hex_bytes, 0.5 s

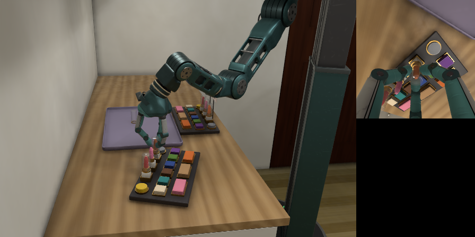R -63 428 872, -1 100 -1, 99 1 11, 16, tips 0 -15 151, 15 8 151, -15 9 151. Base. Camera 510, 1 37 93, 100 -2 0

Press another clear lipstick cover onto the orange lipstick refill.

80C7FD886813806802D19800800800800800800800800800800800800
